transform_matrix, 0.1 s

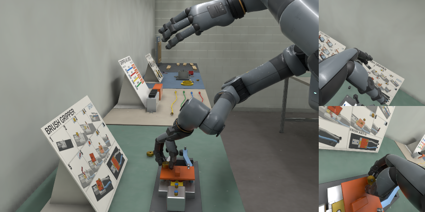R 578 -112 79, -1 0 -100, 64 -77 0, 27, tips 17 25 123, 25 68 124, 6 69 124, -13 40 66. L 540 3 500, 48 -68 -55, -80 -60 5, 96, tips 17 13 122, 29 -106 123, 6 -107 125, -18 -107 121. Base. Camera 599 853 505, 0 -97 -23, -100 0 0
right matrix: 0.771 0.636 -0.011 0.578 0.636 -0.771 -0.005 -0.112 -0.011 -0.003 -1.000 0.079; gripper: 0.027; thumb: 0.017 0.025 0.123; index: 0.025 0.068 0.124; middle: 0.006 0.069 0.124; ring: -0.013 0.040 0.066
left matrix: 0.362 -0.796 0.484 0.540 -0.415 -0.603 -0.681 0.003 0.834 0.046 -0.549 0.500; gripper: 0.096; thumb: 0.017 0.013 0.122; index: 0.029 -0.106 0.123; middle: 0.006 -0.107 0.125; ring: -0.018 -0.107 0.121
base: 0.000 0.000 0.000

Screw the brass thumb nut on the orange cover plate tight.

right matrix: 0.502 0.865 -0.008 0.577 0.865 -0.502 -0.010 -0.113 -0.012 -0.002 -1.000 0.078; gripper: 0.030; thumb: 0.017 0.024 0.124; index: 0.026 0.070 0.124; ring: -0.013 0.040 0.067
left matrix: 0.362 -0.796 0.485 0.540 -0.416 -0.604 -0.680 0.002 0.834 0.045 -0.550 0.501
